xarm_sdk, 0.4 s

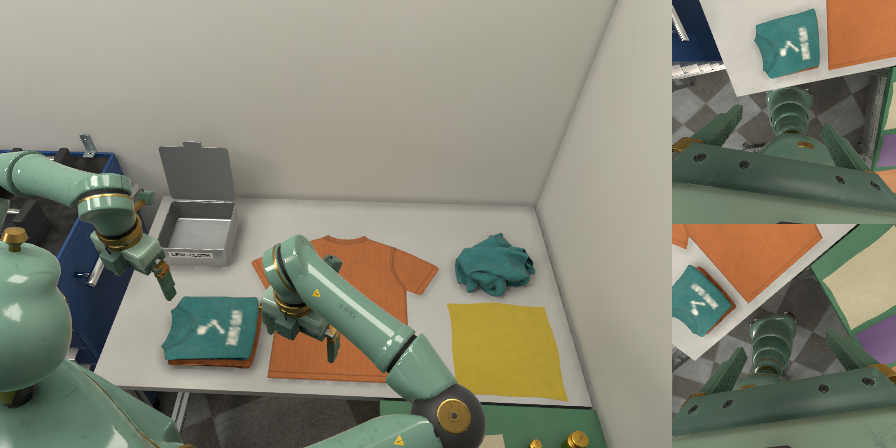R 368 -185 336, 0 0 -100, 0 -100 0, 110. L 327 121 371, 0 0 -100, 0 -100 0, 110. Base. Camera -9 -455 1131, 60 32 -74, 46 -89 -1
right.set_servo_cartesian([367.6, -184.8, 335.5, -180.0, 0.1, 0.0])
right.set_gripper_position(850)
left.set_servo_cartesian([326.7, 121.0, 371.1, 180.0, 0.1, 0.1])
left.set_gripper_position(850)
base.move(0.0, 0.0, 0.0)

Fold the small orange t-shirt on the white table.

right.set_servo_cartesian([367.6, -184.9, 335.5, -180.0, 0.0, 0.0])
left.set_servo_cartesian([326.6, 120.6, 370.9, 180.0, 0.0, 0.1])
base.move(49.5, -17.7, -5.7)
